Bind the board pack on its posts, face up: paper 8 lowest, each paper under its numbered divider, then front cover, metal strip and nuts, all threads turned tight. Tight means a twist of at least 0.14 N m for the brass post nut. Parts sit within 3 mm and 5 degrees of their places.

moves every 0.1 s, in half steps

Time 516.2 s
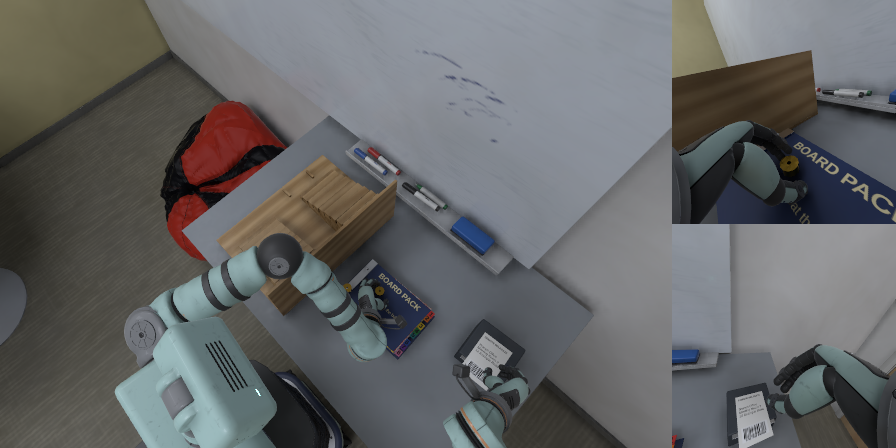C563 R563708274496586550600500508012t513527604i518552605m504552605e541690178 L510762329543582537550512414037t513487604i520437606m505437605e458681323

Le499514510
Lt498501501e497526521
L499494502t498500501
L497488500t498499501
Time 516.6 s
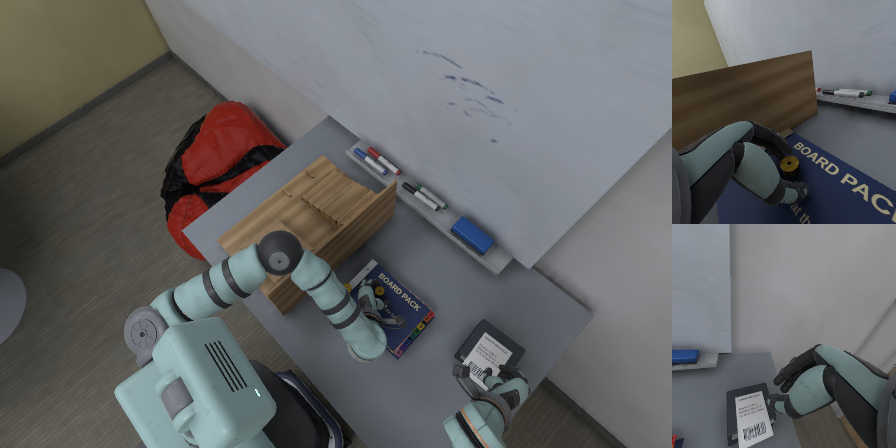C563 R563708274496586550600500508012t513527604i518552605m504552605e541690177 L510761329543582537550512414039t513488604i520437606m505437605e457684326

L499480502496496502500t499498500
L500472503488488511500t501497500
L503470503479478518500t501497500
L506470505469468526500
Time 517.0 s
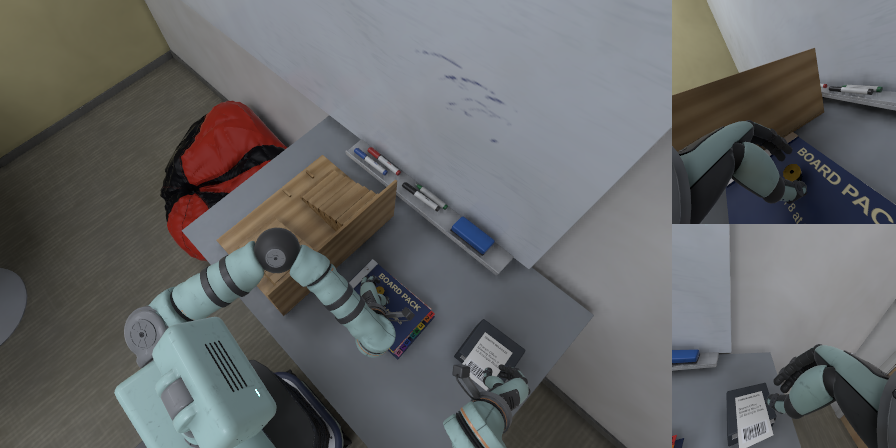C563 R563707274496586550600500508012t513527604i518552605m504552605e541690177 L511757330533589533557509418036t512486605i520437606m505437605e456681327

L506472508462462531500
L508474507460460534500
L506478505464464529500
L505482504473472522500
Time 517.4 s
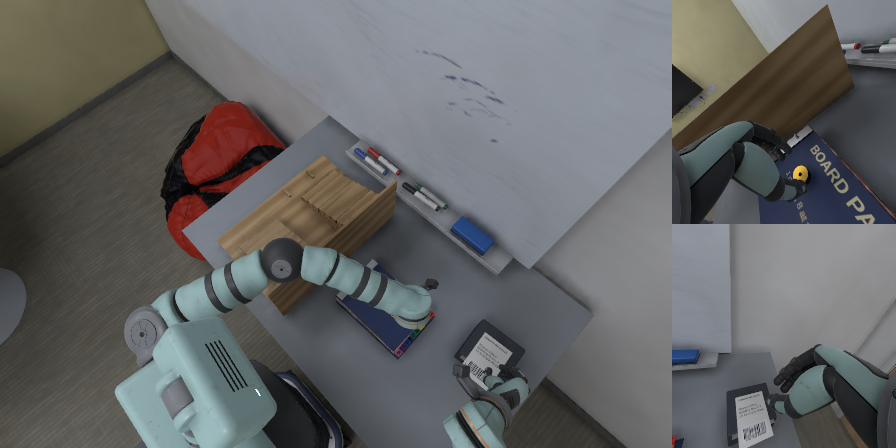C563 R563708274496586550600500508012t513527604i518552605m504552605e541690177 L512753330506599513575505434035t512485605i520437606m505437605e460684321

L500486503483482514500
hold
hold
hold
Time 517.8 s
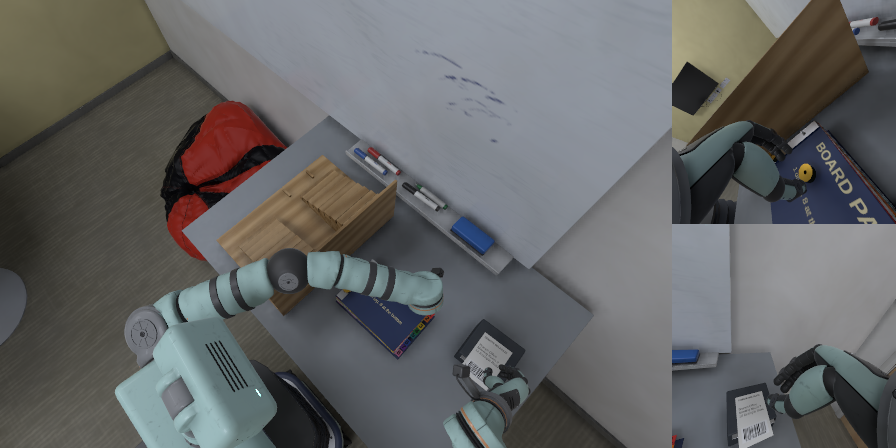C563 R563707274496586550600500508012t513527604i518552605m504552605e541690177 L512751330496600502582505443035t512485605i520437606m505437605e462687318

L497496500
L497498500
L494504500
L490514499
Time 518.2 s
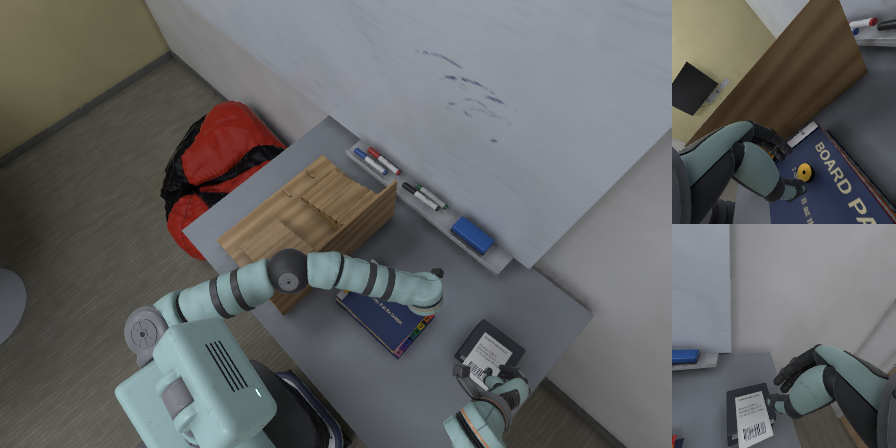C563 R563708274496586550600500508012t513527604i518552605m504552605e541690177 L512752330496600503582505442035t512485605i520437606m505437605e462687318

L489524501
L489530501
L490530499
L493528499
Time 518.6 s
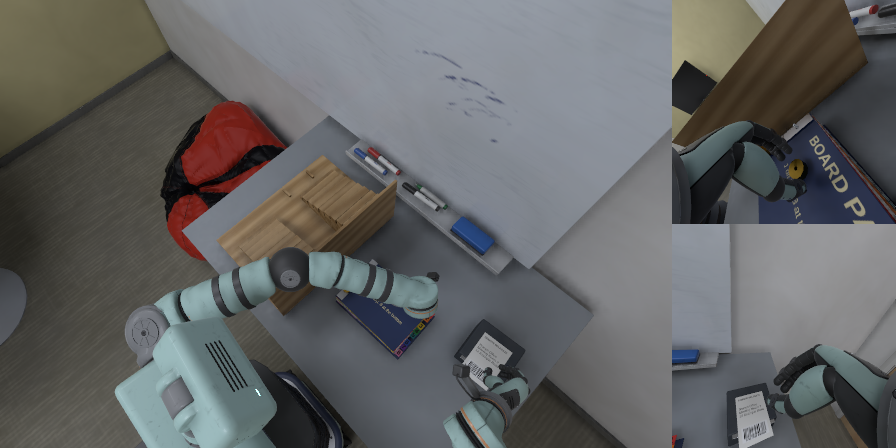C563 R563708274496586550600500509012t513527604i518552605m504552605e541690177 L511759331496600503582505442035t512485605i520437606m505437605e462691320

L494520500
L494514500
hold
hold
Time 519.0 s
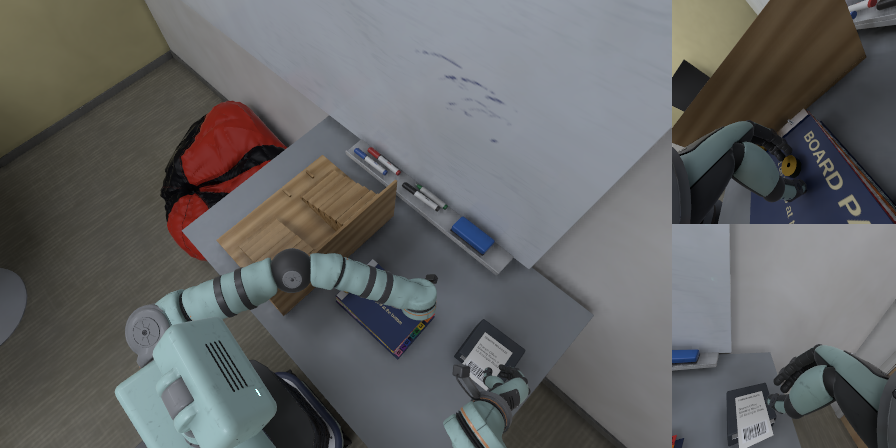C563 R563708274496586550600500508012t513527604i518552605m504552605e541690177 L510762331496600503582505442035t512485605i520437606m505437605e462693320

Lt500497500i500503500m500502500
L497498500t500492500i500509500m500507500
Lt500493500i500507500
Lt501494499i500503499m500502500
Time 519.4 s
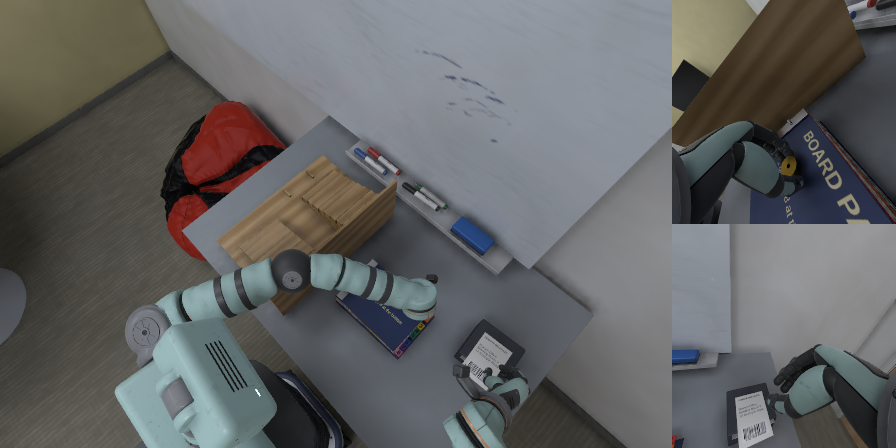C563 R563708274496586550600500508012t513527604i518552605m504552605e541690177 L511762331496600503582505442024t512480605i520443606m505442605e462693320

Lt501489497i499505498m500505498
Lt502485496i499507498m500507498
hold
Lt501488497i499507499
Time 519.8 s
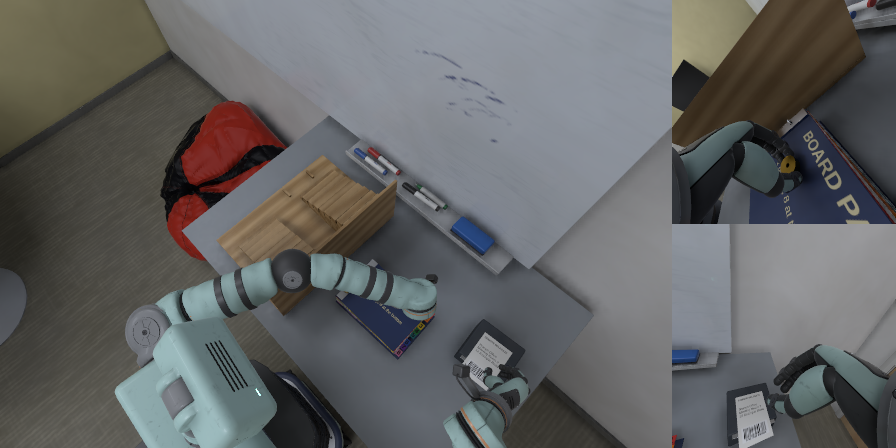C563 R563708274496586550600500509012t513527604i518552605m504552605e541690177 L511762331496600503582505442018t513475604i520445605m506444605e462693320

hold
hold
hold
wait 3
L493496499
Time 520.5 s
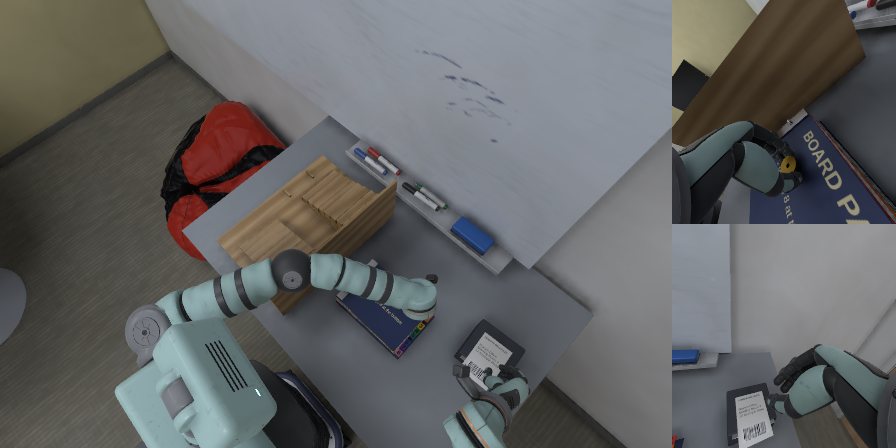C563 R563708274496586550600500508012t513527604i518552605m504552605e541690177 L510762331496600503582505442018t513475604i520445605m506444605e462693320

hold
L494498500
hold
hold
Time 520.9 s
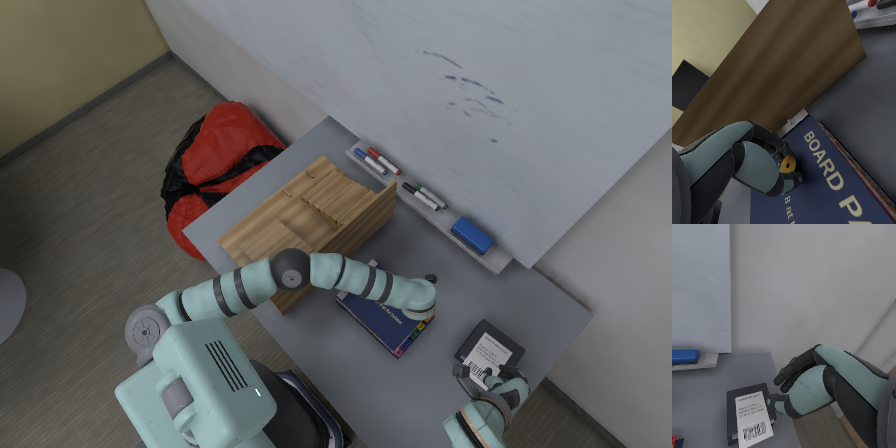C563 R563708274496586550600500509012t513527604i518552605m504552605e541690177 L510762331496600503582505442018t513475604i520445605m506444605e462693321

L494488500e500506503
L496480502500498500500
L493470508498490499500
L488464516500480500500
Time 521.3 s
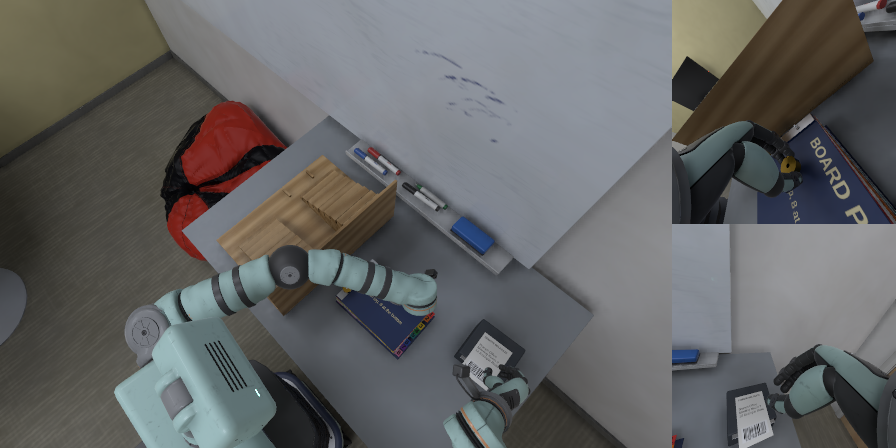C563 R563708274496586550600500508012t513527604i518552605m504552605e541689177 L510758331497600502583504445018t513475604i520445605m506444605e461692322

L481464528500466500500
L474470539500452500500
L471480549500440500500t500488496
L470490553500436500500
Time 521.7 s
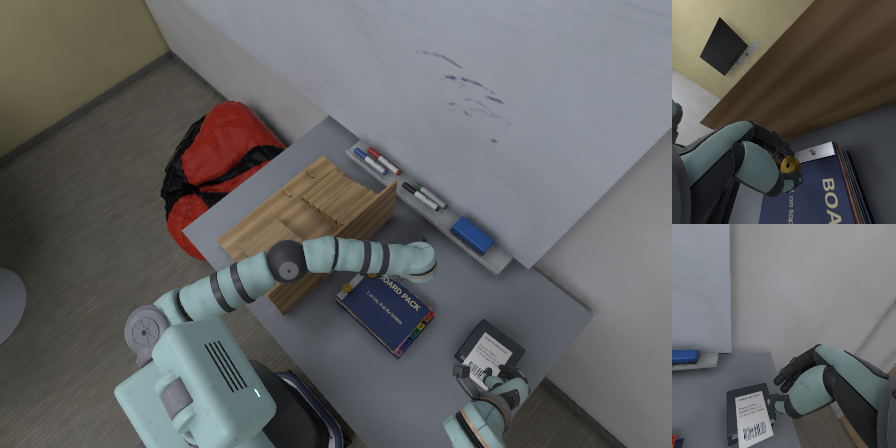C563 R563708274496586550600500509012t513527604i518552605m504552605e541689177 L505752341496600501599504484018t513475604i520445605m506444605e460692324

L472496544500446500500
L476498530500460500500
L485498514500478500500
L490498502
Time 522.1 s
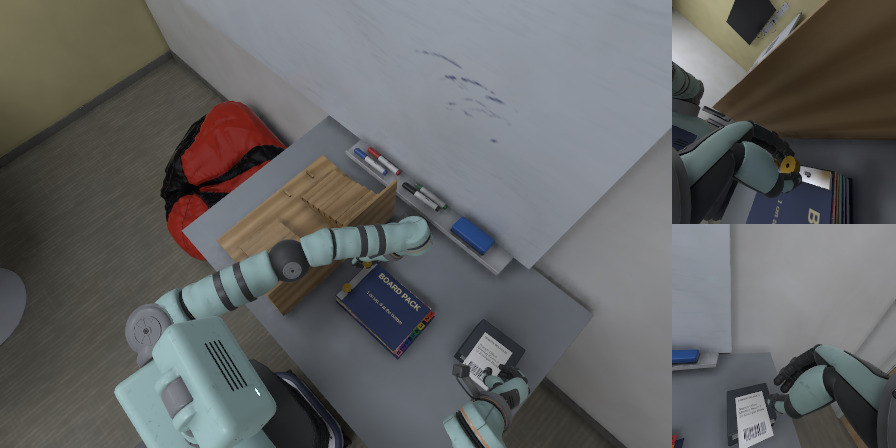C563 R563708274496586550600500508012t513527604i518552605m504552605e540689177 L502753347496600499600504509018t512475604i520445605m506444605e459697327

hold
hold
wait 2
L491498498
L490498496
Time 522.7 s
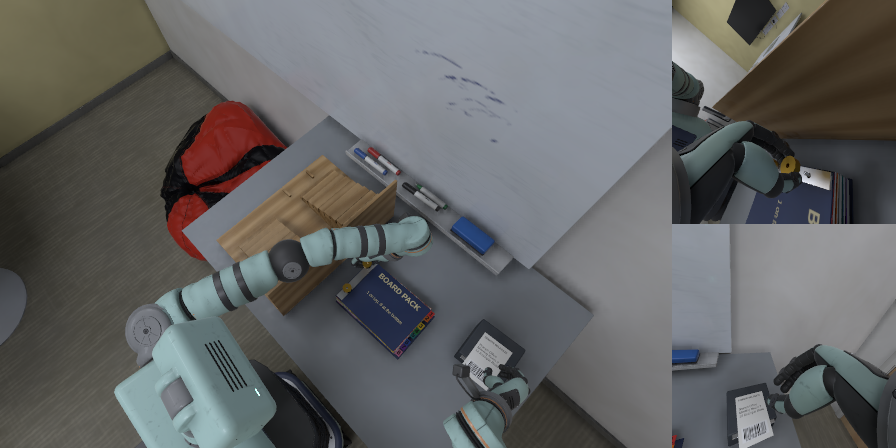C563 R563708274496586550600500509012t513527604i518552605m504552605e541689177 L502753347495600499600505509018t512475604i520445605m506444605e459696327

hold
hold
hold
L493502499
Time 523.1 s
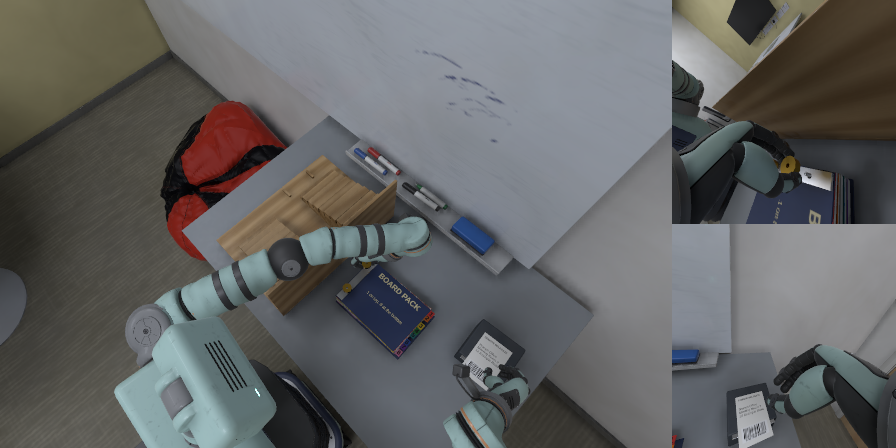C563 R563708274496586550600500508012t513527604i518552605m504552605e540689177 L502753347496600499600504509018t512475604i520445605m506444605e459696327

L492506501
L493510499
L494514500
L494514500
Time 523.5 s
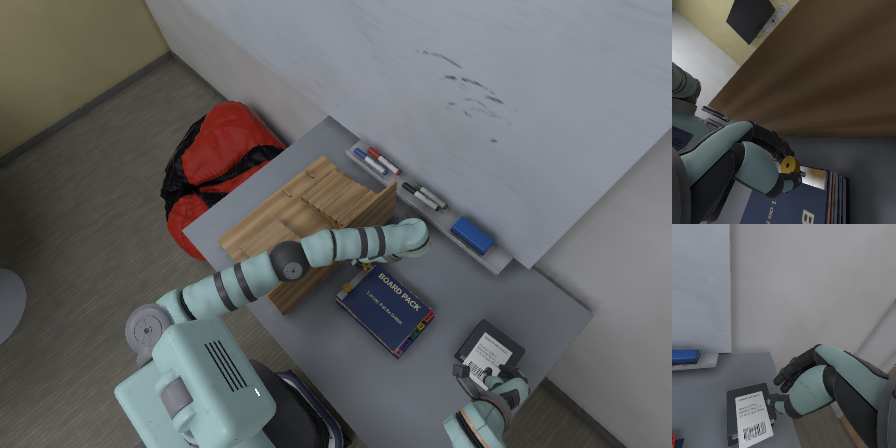C563 R563708274496586550600500508012t513527604i518552605m504552605e540689177 L502755348496600499600505509018t512475604i520445605m506444605e459698327

L494510498
L493504499
L493502499
L493502499
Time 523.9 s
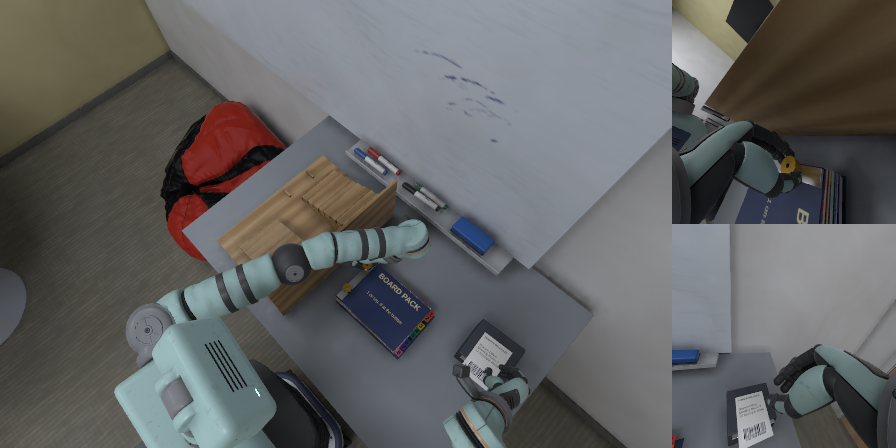C563 R563708274496586550600500508012t513527604i518552605m504552605e540689177 L502758348496600499600505509018t512475604i520445605m506444605e460701326

L493502499
L491500498
hold
L490498496
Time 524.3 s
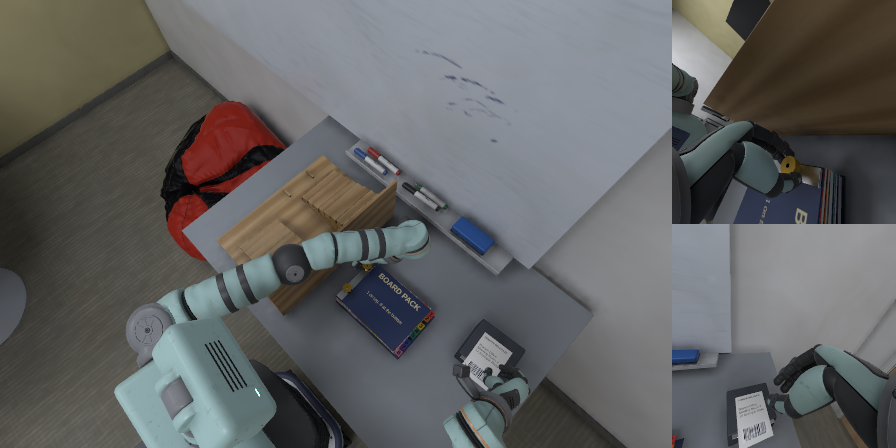C563 R563708274496586550600500508012t513527604i518552605m504552605e540689177 L502758348495600499600505509018t512475604i520445605m506444605e460701326

hold
L493498496
L495498496
L496498499
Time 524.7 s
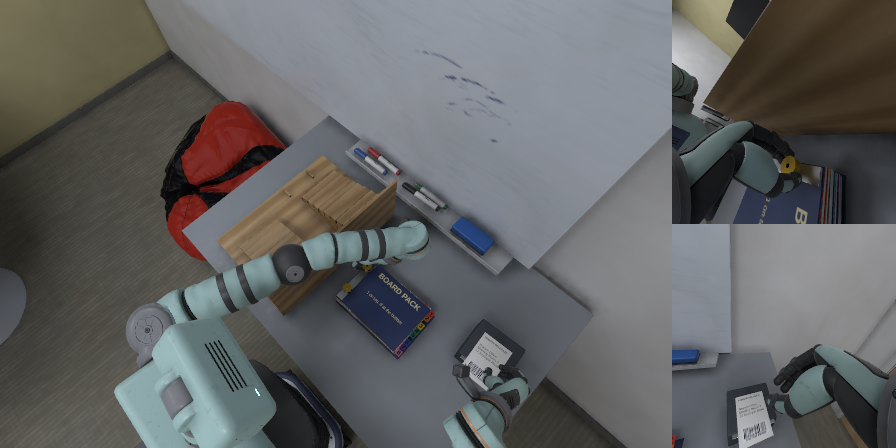C563 R563708274496586550600500508012t513527604i518552605m504552605e540689177 L502759348496600499600505509018t512475604i520445605m506444605e460701326

L494498500
L493500499
L491500498t501490498i499507498m499506498
hold
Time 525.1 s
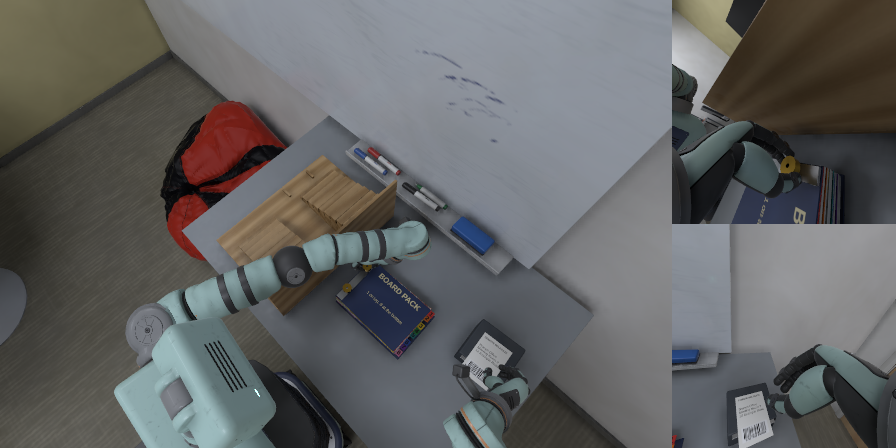C563 R563708274496586550600500509012t513527604i518552605m504552605e541689177 L502759348495600499600505508018t512475604i520445605m505444605e460702326

hold
hold
R489474506498492499500t500503500i500498500m500498500 L491500498
R480448517498482499500t500505500i500496500m500495500 L491502498t501489497
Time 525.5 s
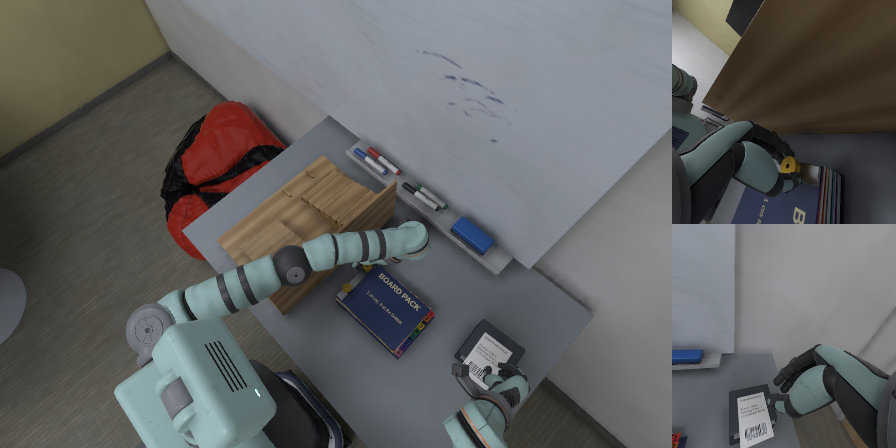C563 R562706275495587550599500511012t513527604i518552605m504551605e541689178 L502759348495600499600505509018t512476604i520446605m505444605e460702326

R470426532500470500500i500496500 L490502499
R456418544500456500500t500504500i500495500m500495500 L491500498500508500500
R443440556500444500500t500504500i500495500m500495500 L493498499500544500500
R435476565500434500500t500504500i500495500m500495500e528534575 L493498499500582500500
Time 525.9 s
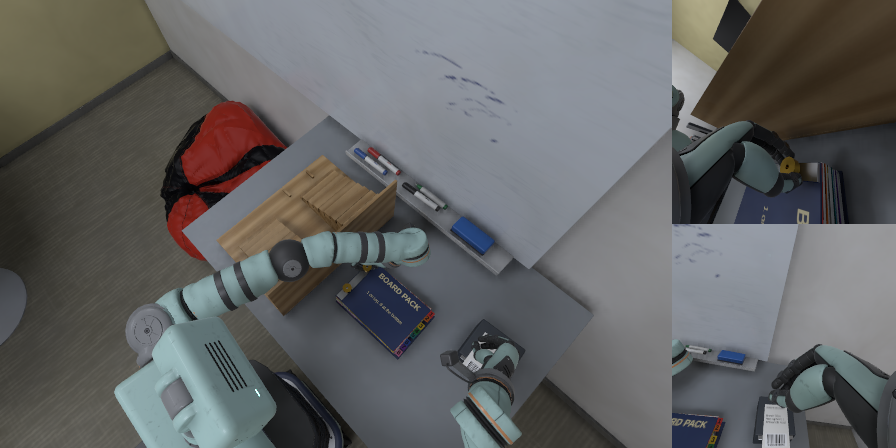C563 R551691286476587543588500548000t513533605i518545605m504544605e545690189 L502760348495600501599505485018t512476604i520447605m504445605e459699328

R434516570503432500500t500504500i500496500 L494498498500598500500
R434550570502434501500t500508498i500495498m500497499 L494498498500600500500t501487496i500505498m501503498
R439574564500438500500t502519492i499487494m500494497 L494498498500602500500e467458535
R446590556500444500500t502522490i498485493m500493496 L494498498498602499500
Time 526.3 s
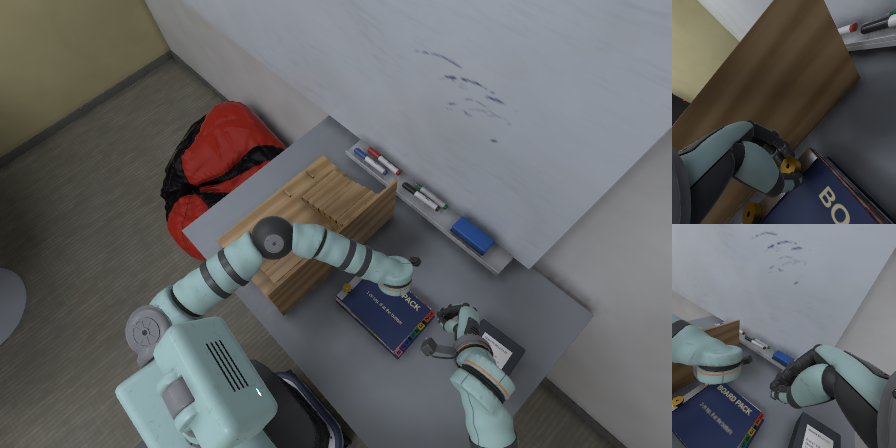C563 R537704300458587527555501584000t513538604i520542605m503541604e550702204 L502760347497600504560505420018t513476604i520446605m505445604e452686335

R451602550503452500500t501512495i498491497m500496498 L494496498498602499500
R456606544503458500500t501500500i497498500m501500500 L494496498500602500500
R464600535500466500500t501498500i499500500e487584539 L494498498500602500500
R469594526500474500500t501498500e484576534 L493498499500602500500t499489497
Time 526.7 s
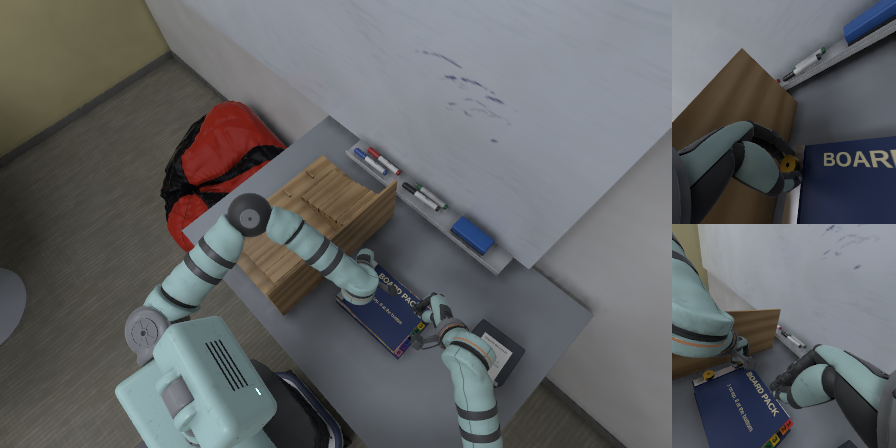C563 R529725308452586515530500596000t512538603i518542606m503541605e548721213 L502760347500600504496504400017t514475604i521445605m506444604e441678345

R474586520500478500500e482566524 L493496499500600500500
R481582515500482500500t500501499m499500500e480558520 L493496499500594500500t499492498i499505499m500504499
R484576515501486498500e480552517 L494498500500558500500t500498500i499502500m500502500
R485572514500488497500e480548517 L494498500500520500500t500501500i500500499m500501500
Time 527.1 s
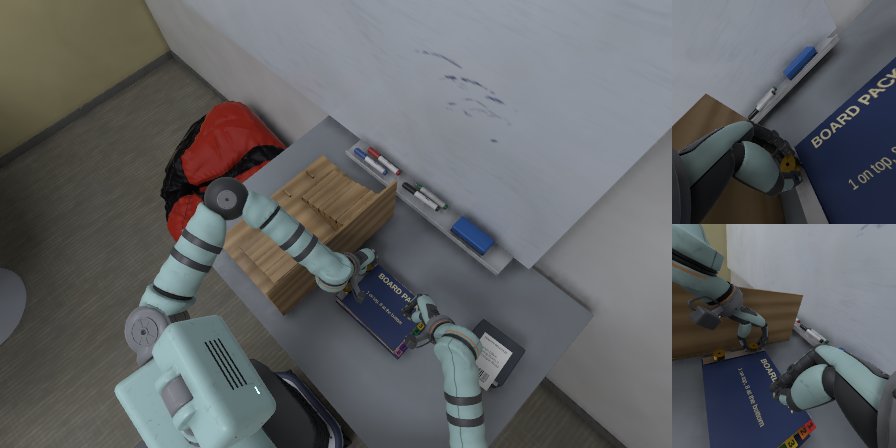C563 R525746312450587507514500599000t511537603i518540605m503541604e544734217 L501760347503600503437505423019t514475604i521444605m506443605e428676354

R486558509500490500500i501501500 Lt500502500i500500499m500499500
R490542505500492500500 Lt500503500i500499500
R493528502t500501499 Lm500499499
R497522500 L497498500500492500500
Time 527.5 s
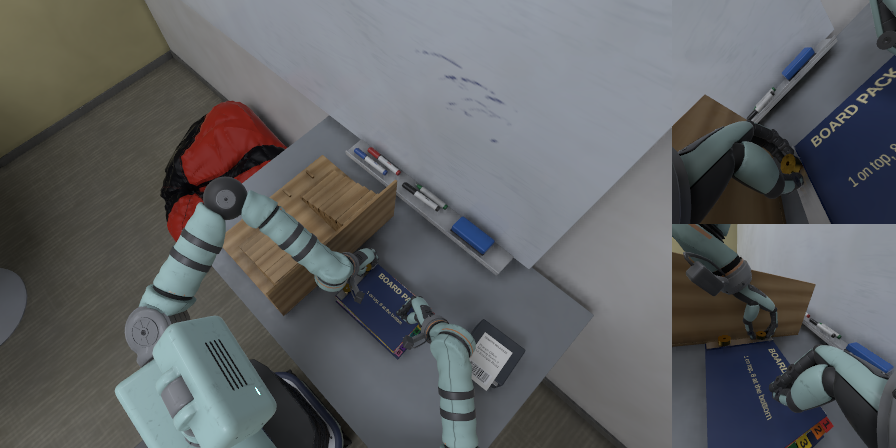C563 R523755314450587505509500600000t511537603i519540605m503541604e541740218 L501760347503600503436504423023t514477604i521442605m506441605e427677354

R498524499i500502501m500501501 L500498500500456500500
R498528499 L502496501500418500500i500501499
R501524498 L502496501502402501500m500501500
R500516500 L500496500502398501500t500501500m500502500
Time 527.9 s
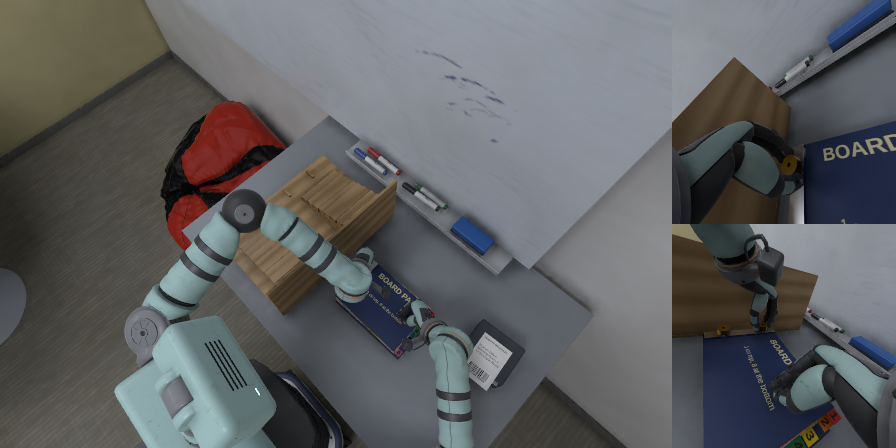C563 R523761314450587505509500600000t511537602i519542606m503541605e540744218 L502760347500600504492504400023t514478604i521443605m506441604e438677347

R497512500 L500496500500398500500t500501500
R496514499 L499496502500398500500m500501500
R497516497 L499498502502398501500
R497516497t499500500 L499498502502398501500e546554463
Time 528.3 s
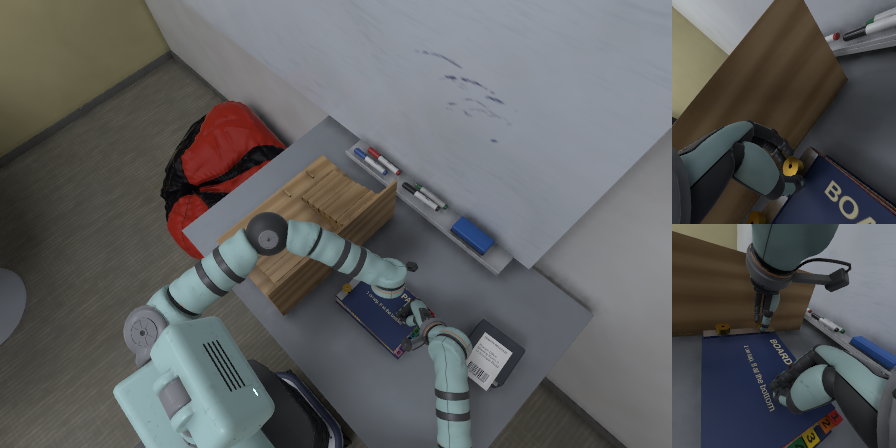C563 R523762314450587505509499600000t512537602i519542606m503539603e539744218 L501760347497600503566504425025t513480604i521442604m506443604e451684337

R498518496 L499496502500400500500
R498520496t500500499m499503503 L499498502500400500500
L499498502503400500500t501498499
L499496502503406500500t500499500i499501501m500500501
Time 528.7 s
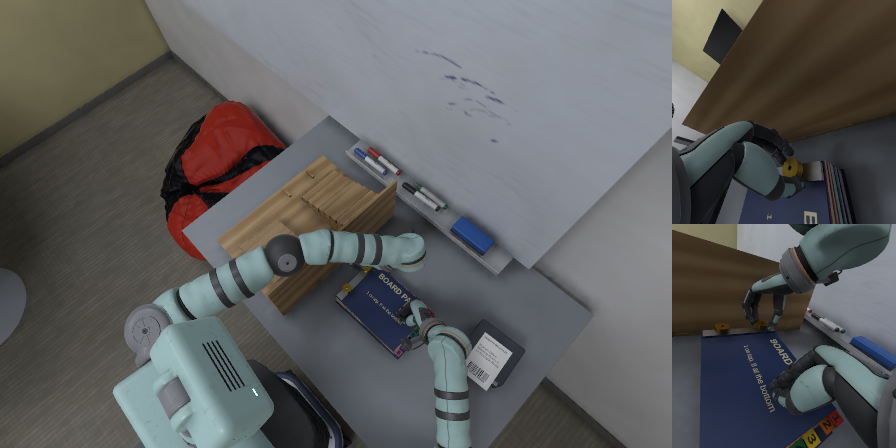C563 R523763314450587506509499600000t512536602i519542606m503538602e539745218 L501760347495600500600505492025t513481604i521442605m506443604e458696330

Ri500499500m499504504 L499496502500442500500i499503501m500503501
Lt500500501
Rt499500500 Lt500499500i499500500m500499500
Lt500493499i499502499m500501499
Rm498505505 Lt501487497i499505498m500504498
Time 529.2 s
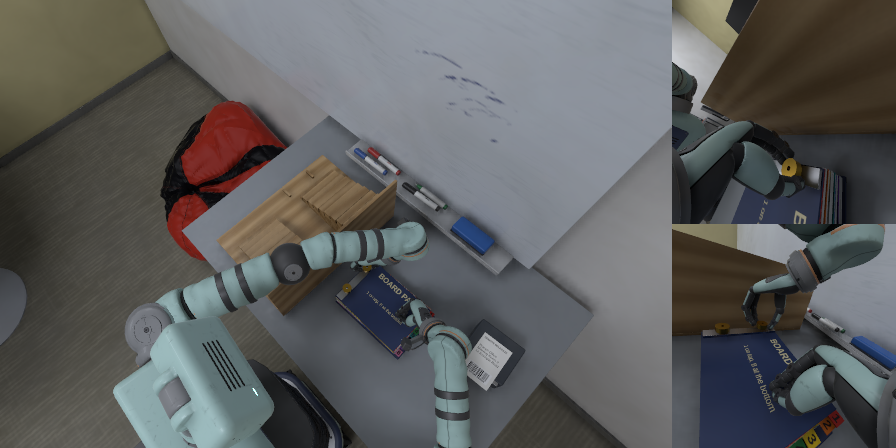C563 R523763314451587505509499600000t512536602i519542605m503538602e539745218 L501760348496600499600505509023t513480605i520445605m506444605e460702327

Rt500500499 Lt501484496i499507498m499507498
L497496497t501485496
L497496497500506500500
L497496497500544500500
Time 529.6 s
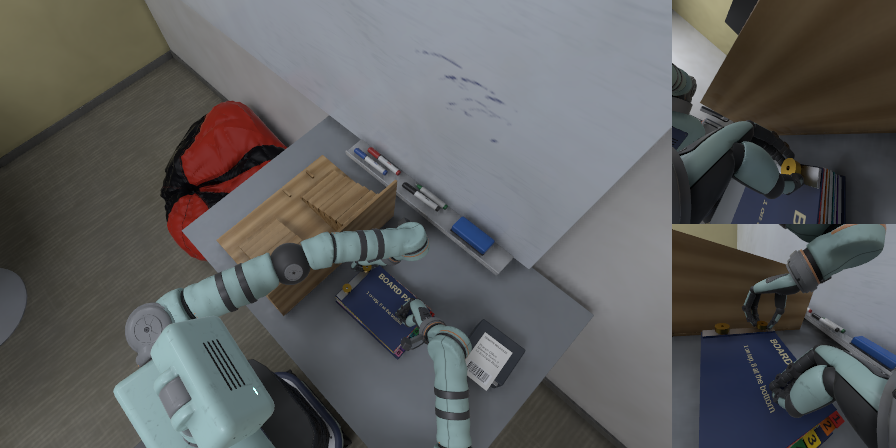C563 R523763315450587505509499600000t512535601i519542605m503538601e539745218 L502760348496600499600505507018t513478604i519447604m505446604e460701327

Ri499499499 L495496496500582500500
L495496496501600498500
L497496497500604500500t498486496e468450536
Ri500499500m498507505 L497496497500602500500
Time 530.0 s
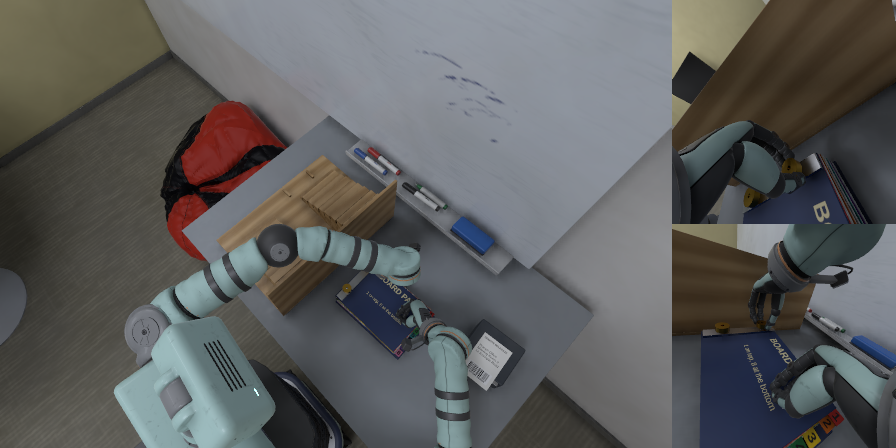C563 R523763314450587505509499600000t512535601i519542605m503536601e539745218 L502760348496600503586504450018t516478604i519448604m505447604e454689334

Rm498507505 L497496497500602500500
L495496496500604500500
L496496499499604502500
Ri499498499 L496496499499604502500t496486496i500506499m501503499
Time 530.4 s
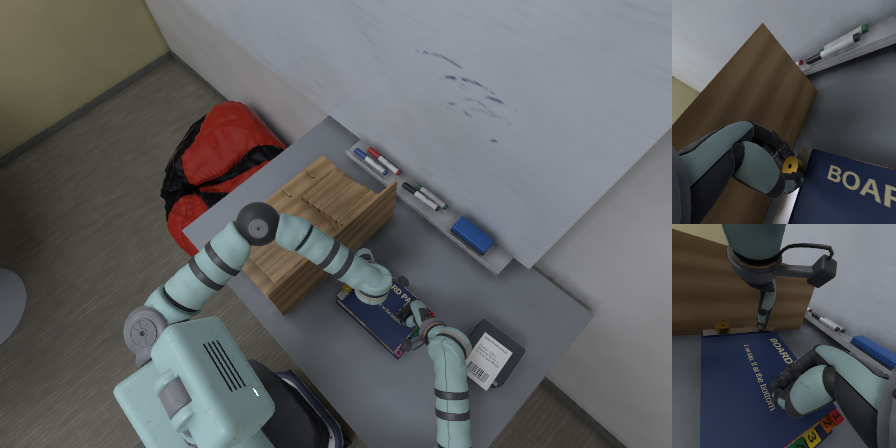C563 R523763314450587505509499600000t513535601i519542605m503537600e539745218 L501760347499600505516505401018t515477604i519446605m505448604e444679342

L496496499498602499500
L496498499498602499500
L496498499500596500500t498491498i499505499m500503499
L496498499500562500500t500497499i499502499m500502499
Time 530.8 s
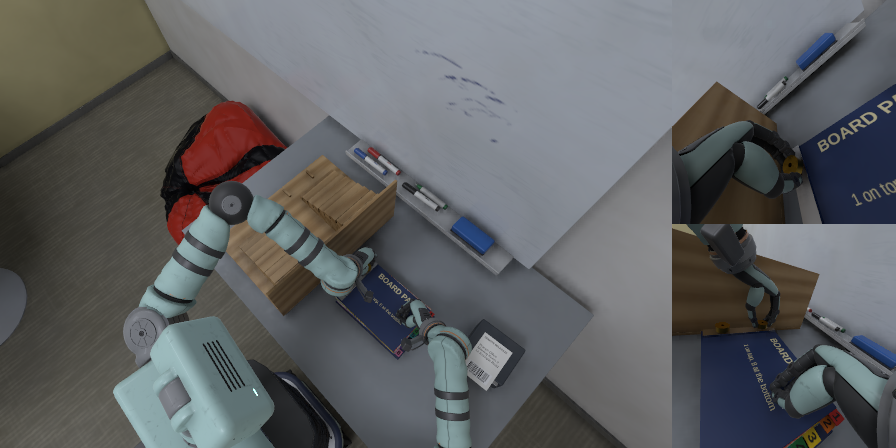C563 R523763314451587505509499600000t513535601i518542605m503537600e539745218 L501760347503600504444505417018t513476604i521445606m506446605e430676352

Rt500500501m498507506 Lt501501500i499500500m500501500
Rt500500501 L498498499t501502500i499500499m500500499
Rt500501500 Lt500503500i500499500m500499500
Rt500500499 Lt500503500i500499500m499498500
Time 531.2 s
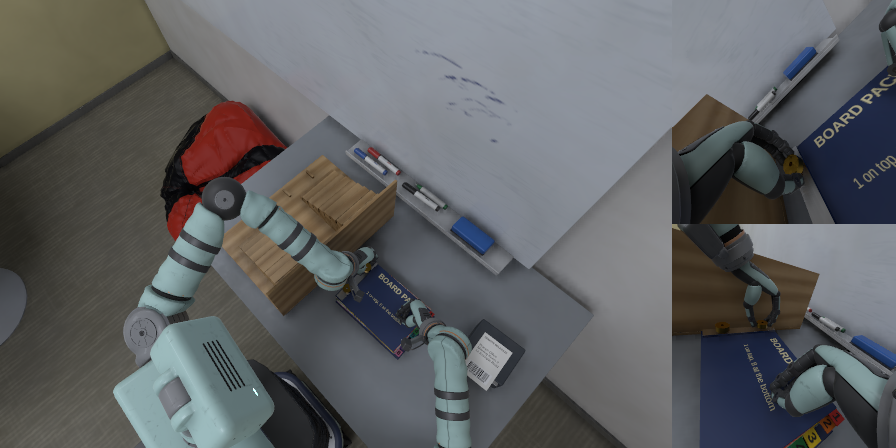C563 R523763314451587505509499600000t513534602i518542605m503536600e539745218 L501760347503600504437505423021t514478604i520443606m506445605e428676354

Li500499500
Lt500501500
hold
Ri500498499
Li500500499
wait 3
Ri499498500
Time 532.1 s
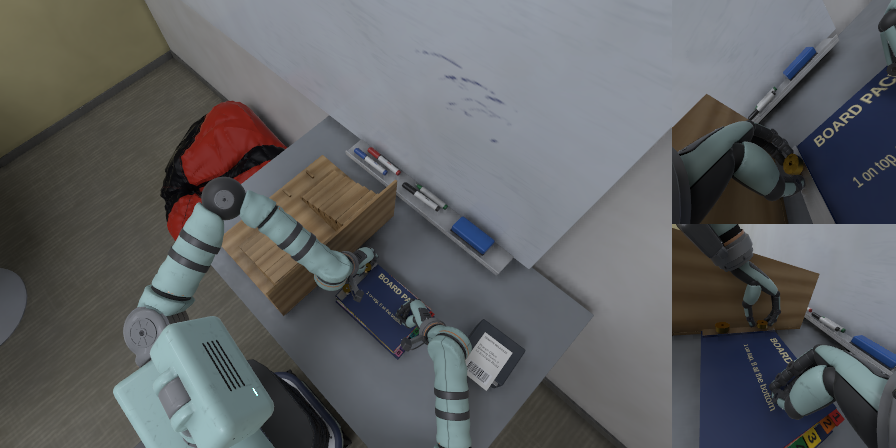C563 R523763314451587505509499600000t513534601i519541605m503536600e539745218 L501760347503600503437505423025t514480604i521441605m505444605e427676354

L503498497
L507498498
L508498499i500500501m500499500
Lm501498500
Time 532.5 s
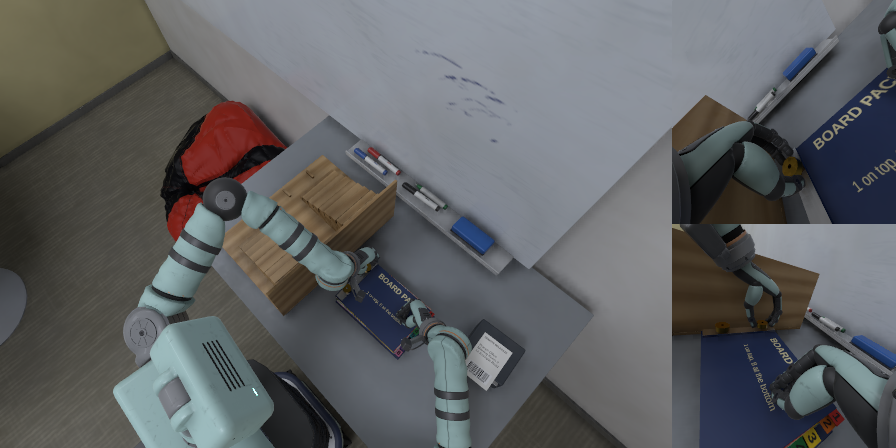C563 R523763314451587505509499600000t513534601i518541605m503536600e539745218 L502760347503600503437505423025t514480604i521441605m505443605e428677354

Lt499500500
Ri500498499
Lm500499500
L500498500500480500500
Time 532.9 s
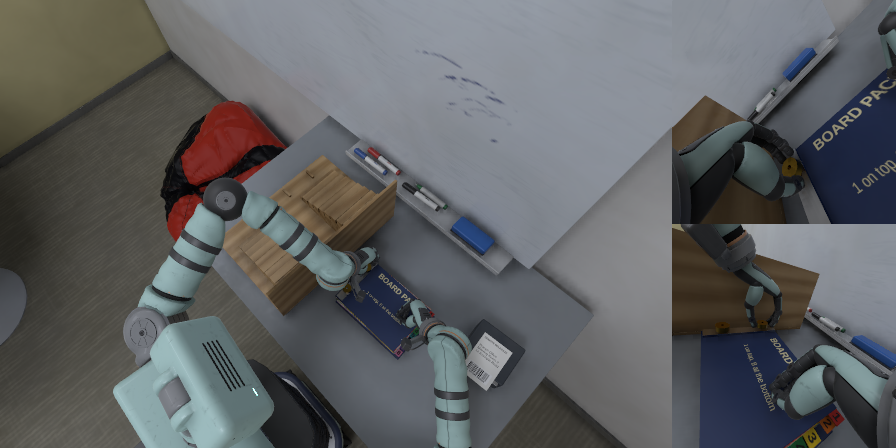C563 R523763314451587505509499600000t513534601i519541605m503536600e539745218 L502760347503600503438505421026t513480604i521441606m506441605e428677354

L500498500500440500500
L501498498500410500500
L503498497500400500500
L503498497502398501500
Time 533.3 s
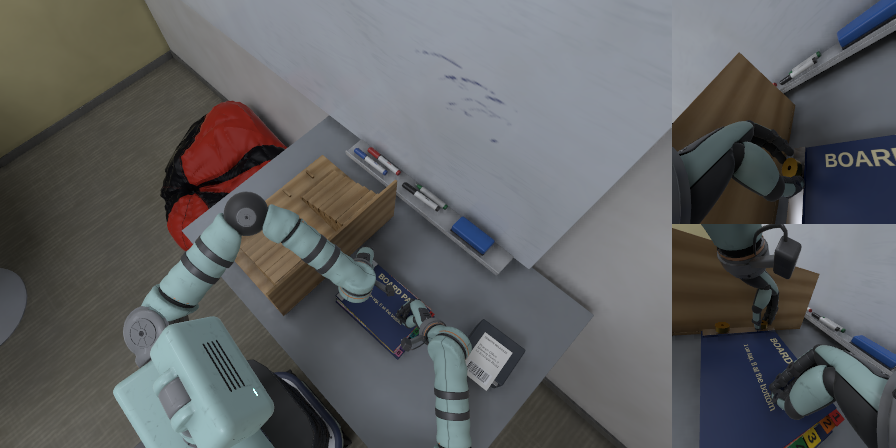C563 R523763314451587505509499600000t513534601i519541605m503536600e539745218 L502760347501600504500504400027t513481604i521441606m505441605e440678345

L500498497502398501500
L498498499500398500500e552540458
L500498500500398500500
L500498500500400500500
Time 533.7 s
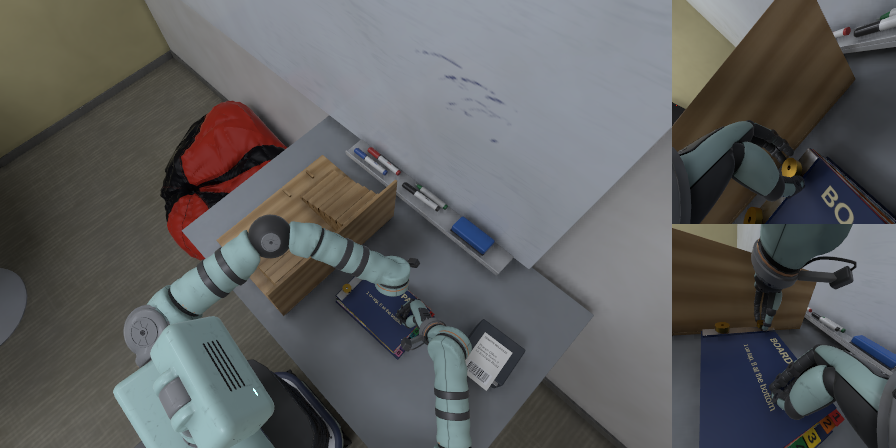C563 R523763314451587505509499600000t513534601i519541605m503536600e539745218 L502760347497600503571504430027t513481604i521441606m505441605e452685336

L501498498500400500500
L500498500502400501500
L499498502502400501500
L499498502500418500500t500496500i499506499m500504500
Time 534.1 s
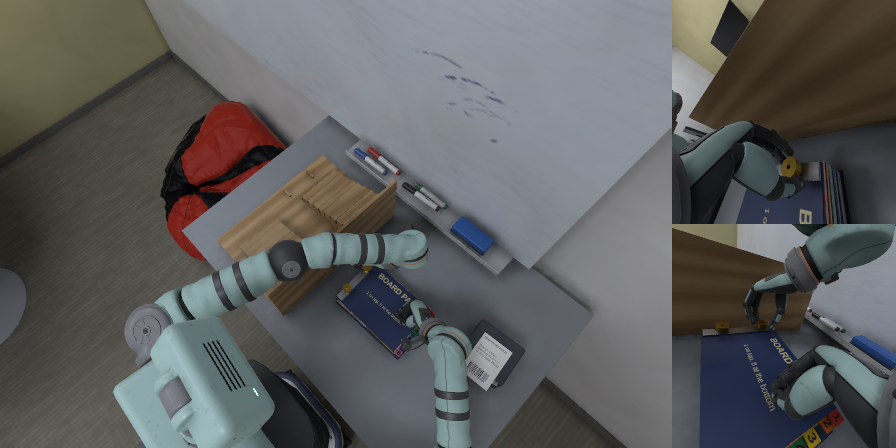C563 R523763314451587505509499600000t513534601i519541605m503536600e539745218 L502760347495600501599505491027t513480604i521441606m505441605e459698327

L498498499500460497500
L497496497501490498500t500496500i500505500m500504500
L496496499t500497500i500499500m500499500
Lt500497499i499502499m500502499
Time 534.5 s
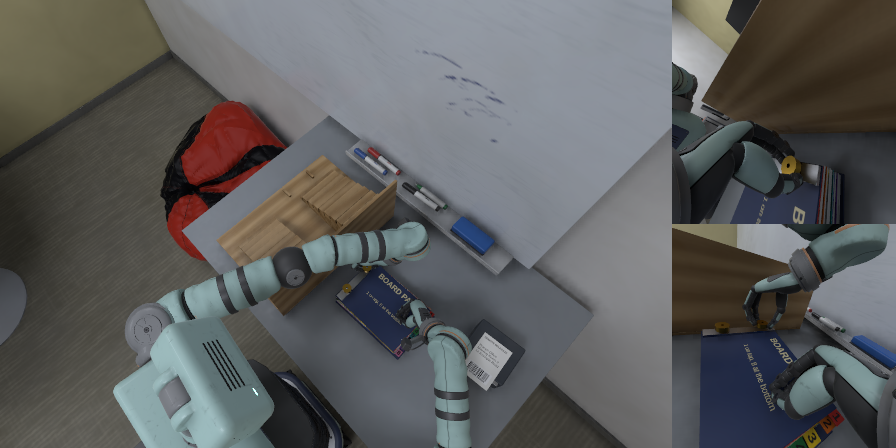C563 R523763314451587505509499600000t513534601i519541605m503536600e539745218 L502760347496600500600504509021t513477604i521444606m505443606e461703325

Lt501492498i499505498m500505498
Rt499501501
Li499506499m500506498
Rt499501500 L496498499500520500500
L496498499500560500500
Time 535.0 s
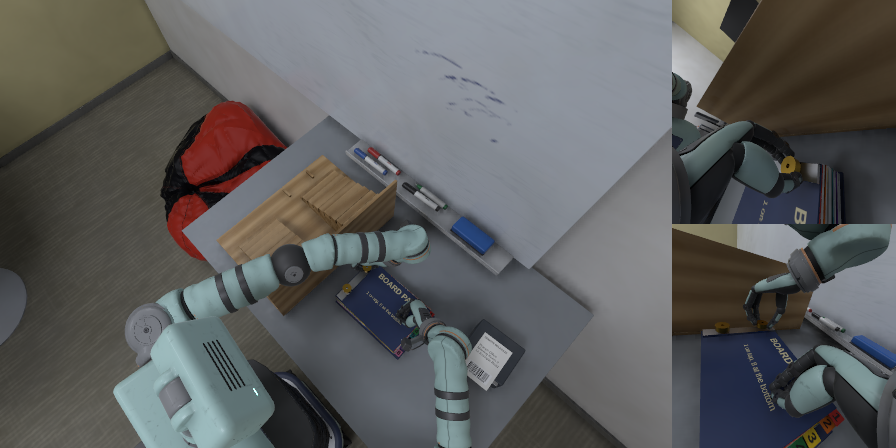C563 R523763314451587505509499600000t513534602i519541605m503536600e539745218 L502760347496600500600504496018t513476604i520445605m506444605e460701326

L497498497500590500500t500492498e475440534
L497498497500600500500
L498498499500602500500t500490497
L498498499500602500500t500488496i499505498m500505498
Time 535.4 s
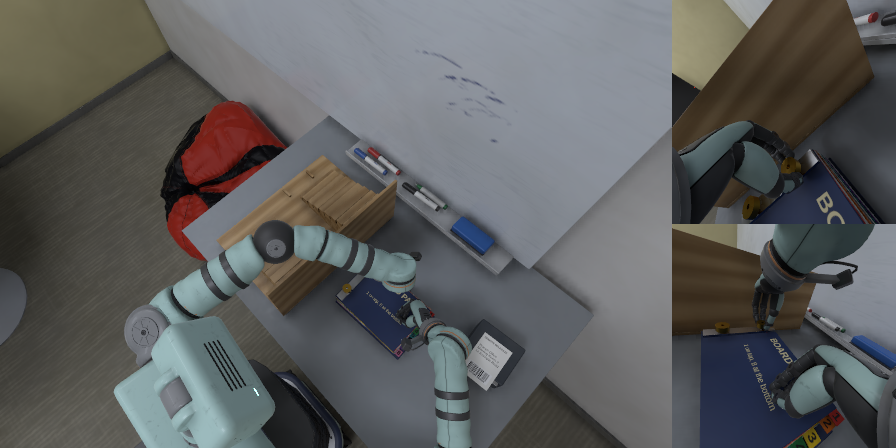C563 R523763314451587505509499600000t513534602i519541605m503537600e539745218 L502760347497600503576504435018t513476604i520446605m506445605e454687334

L497498497499600502500t500487496
L498498499499600502500e454466540
L497498500500600500500
L497496500500602500500
